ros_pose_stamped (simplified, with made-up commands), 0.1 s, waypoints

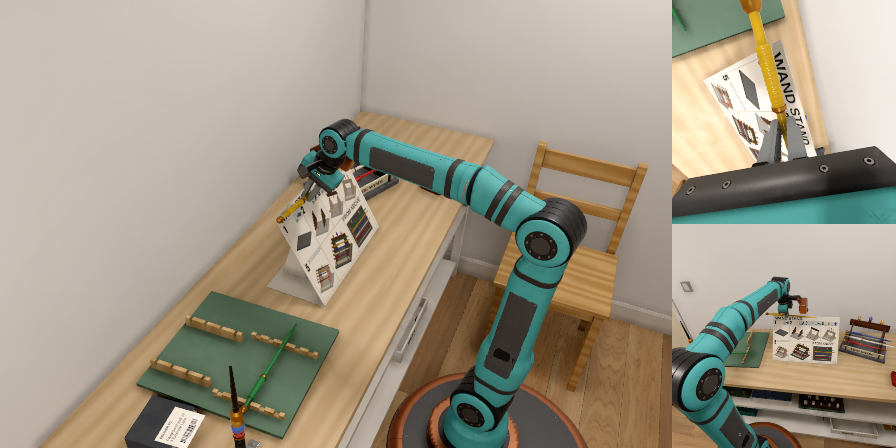R 645 -96 1061, 42 -3 -90, 90 -8 43, 9. Camera -17 1121 2004, 34 -72 -60, -90 -44 2
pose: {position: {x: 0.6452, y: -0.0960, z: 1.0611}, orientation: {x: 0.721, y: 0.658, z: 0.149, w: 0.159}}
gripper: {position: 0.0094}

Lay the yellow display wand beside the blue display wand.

pose: {position: {x: 0.6861, y: -0.2006, z: 1.0954}, orientation: {x: 0.724, y: 0.653, z: 0.148, w: 0.164}}
gripper: {position: 0.0004}
